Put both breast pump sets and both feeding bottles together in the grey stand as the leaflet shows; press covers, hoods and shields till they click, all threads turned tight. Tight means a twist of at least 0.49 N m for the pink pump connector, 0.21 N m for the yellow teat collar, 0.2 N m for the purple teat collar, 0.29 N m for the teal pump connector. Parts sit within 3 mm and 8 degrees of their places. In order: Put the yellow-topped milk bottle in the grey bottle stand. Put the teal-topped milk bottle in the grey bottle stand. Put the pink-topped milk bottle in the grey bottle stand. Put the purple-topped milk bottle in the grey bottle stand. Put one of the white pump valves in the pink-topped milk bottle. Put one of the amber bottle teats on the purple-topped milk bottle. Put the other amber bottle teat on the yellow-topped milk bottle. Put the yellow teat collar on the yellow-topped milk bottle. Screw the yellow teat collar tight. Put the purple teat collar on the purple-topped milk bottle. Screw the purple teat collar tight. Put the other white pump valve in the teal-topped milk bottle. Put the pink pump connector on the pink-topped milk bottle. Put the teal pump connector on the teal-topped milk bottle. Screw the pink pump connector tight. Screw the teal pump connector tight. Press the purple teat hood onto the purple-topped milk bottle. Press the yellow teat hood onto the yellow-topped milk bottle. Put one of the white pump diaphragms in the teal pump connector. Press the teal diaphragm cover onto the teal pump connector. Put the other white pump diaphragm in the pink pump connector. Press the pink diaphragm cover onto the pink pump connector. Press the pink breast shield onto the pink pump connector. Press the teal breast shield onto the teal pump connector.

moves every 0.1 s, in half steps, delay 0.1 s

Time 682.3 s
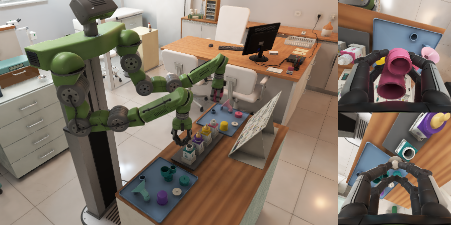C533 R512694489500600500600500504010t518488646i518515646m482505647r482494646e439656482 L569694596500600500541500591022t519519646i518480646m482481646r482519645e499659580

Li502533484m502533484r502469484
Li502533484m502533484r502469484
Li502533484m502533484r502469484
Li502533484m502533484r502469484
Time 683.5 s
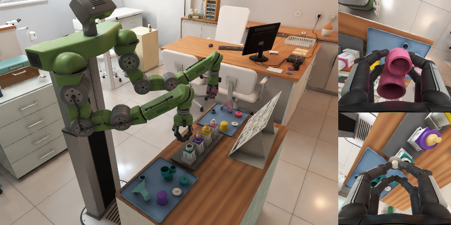C533 R513694494500600500600500509010t518488646i518515646m482505647r482494646e440656485 L565694604500600500537500593022t519519646i518480646m482481646r482519645e495659585

R514500495500474500500e518486500 Li503533484m502533484r502469484
R529500491500450500500 Li503533484m503533484r503469484
R538500487500428500500 Li503533484m503533484r503469484
R543502486500418500500 Li503533484m503533484r503469484
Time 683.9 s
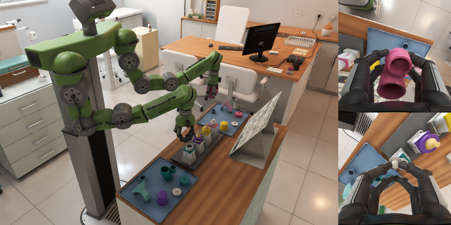C533 R516694494499600500596501528010t518488646i518515646m482505647r482494646e443654485 L565693604501600500537500593022t519519646i518480646m482481646r482519645e495659585

R543500486500416498500 Li503533484m503533484r503469484
R534498488500432498500 Li503533484m503533484r503469484
R523498491500456498500 Li503533484m503533484r503469484
R512498495500478498500 Li503533484m503533484r503469484
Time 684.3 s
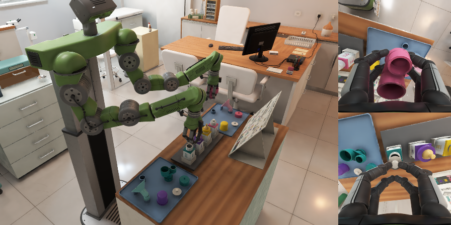C533 R526695491499600500565501576010t518488646i518515646m482505647r482494646e451649484 L565694604500600500537500593022t519519646i518480646m482481646r482519645e495659585

R502498499500492498500 Li503533484m503533484r503469484
Li503533484m503533484r503469484
Li503533484m503533484r503469484
Li503533484m503533484r503469484
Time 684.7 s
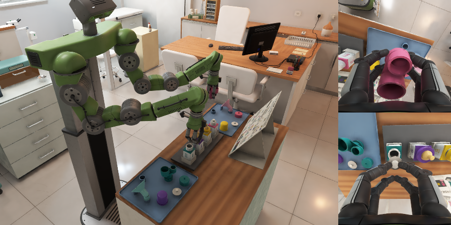C533 R528695491499600500557500582010t518488646i518515646m482505647r482494646e452648484 L565694604500600500537500593022t519519646i518480646m482481646r482519645e495659585

R494502499 Li503533484m503533484r503469484
R492504500498500500500 Li503533484m503533484r503469484
R487510503 Li503533484m503533484r503469484
R486516505499500498500 Li503533484m503533484r503469484
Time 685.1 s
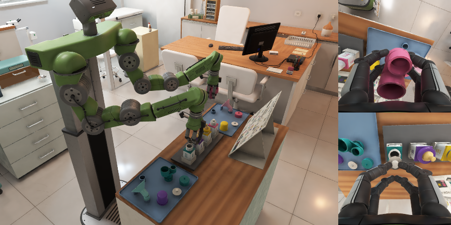C533 R527696491500600499557501582010t518488646i518515646m482505647r482494646e452649484 L565694604500600500537500593022t519519646i518480646m482481646r482519645e495659585

R486522505499500498500 Li503533484m503533484r503469484
R491522502 Li503533484m503533484r503469484
R494522500 Li503533484m503533484r503469484
R496518499 Li503533484m503533484r503469484
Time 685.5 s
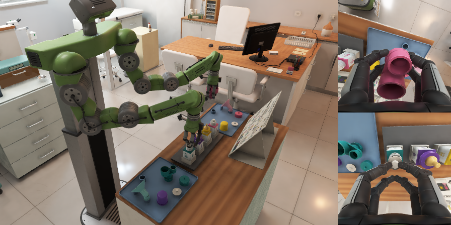C533 R525700491501600498558501582010t518488646i518515646m482505647r482494646e449653485 L565694604500600500537500593022t519519646i518480646m482481646r482519645e495659585

R496514499 Lt498478490i503533484m503533484r503469484
R496508499 Li503533484m503533484r503469484
R496504499 Li503533484m503533484r503469484
Li503533484m503533484r503469484
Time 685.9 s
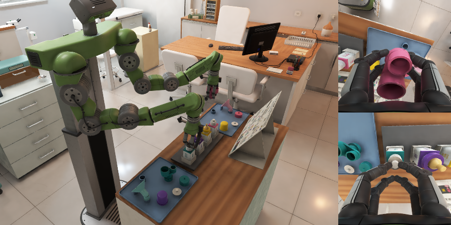C533 R525703492501600499558501582010t518488646i518515646m482505647r482494646e449655485 L565694604500600500537500593022t519519646i518480646m482481646r482519645e495659585

Ri500485493 Li503533484m503533483r503469484
Li504533484m503533483r503469484
Li504533485m504533484r503469484
Li504533485m504533484r504469484
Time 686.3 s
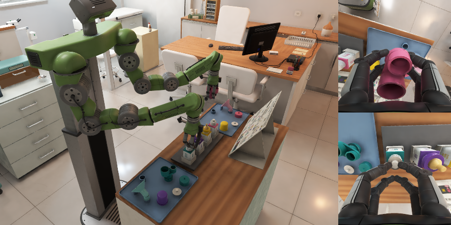C533 R525703492501600499558501582010t518488646i518514646m482505647r482494646e449655485 L565694604500600500537500593022t519519646i518480646m482481646r482519645e495659585

Li504533484m504533484r504469484
R498496500 Li504533484m504533484r504469484
Li504533484m504533484r504469484
Li504533484m504533483r504469484
